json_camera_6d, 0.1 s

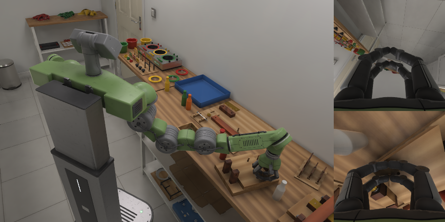R 459 316 1133, -4 81 59, -96 -19 20, 0, tips 18 -8 130, 18 5 130, -18 9 131, -18 -9 131. L -642 -240 1589, -5 15 99, -87 48 -12, 0, tips 18 8 146, 18 -5 146, -18 -6 146, -18 7 146. Base. Camera 961, 4 -80 -59
{"right": {"position": [0.459, 0.316, 1.133], "rotation": [-0.271, 0.561, -0.782, -0.962, -0.192, 0.195], "gripper": 0.000, "thumb": [0.018, -0.008, 0.130], "index": [0.018, 0.005, 0.130], "middle": [-0.018, 0.009, 0.131], "ring": [-0.018, -0.009, 0.131]}, "left": {"position": [-0.642, -0.240, 1.589], "rotation": [0.492, 0.864, -0.106, -0.869, 0.480, -0.118], "gripper": 0.000, "thumb": [0.018, 0.008, 0.146], "index": [0.018, -0.005, 0.146], "middle": [-0.018, -0.006, 0.146], "ring": [-0.018, 0.007, 0.146]}, "base": [0.000, 0.000, 0.000]}

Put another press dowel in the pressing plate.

{"right": {"position": [0.459, 0.307, 1.126], "rotation": [-0.271, 0.561, -0.782, -0.962, -0.192, 0.196], "gripper": 0.000, "thumb": [0.018, -0.007, 0.129], "index": [0.018, 0.002, 0.128], "middle": [-0.018, 0.004, 0.129], "ring": [-0.018, -0.004, 0.129]}, "left": {"position": [-0.642, -0.240, 1.589], "rotation": [0.492, 0.864, -0.106, -0.869, 0.481, -0.118], "gripper": 0.000, "thumb": [0.018, 0.006, 0.144], "index": [0.018, -0.002, 0.144], "middle": [-0.018, -0.003, 0.144], "ring": [-0.018, 0.003, 0.144]}, "base": [0.000, 0.000, 0.000]}
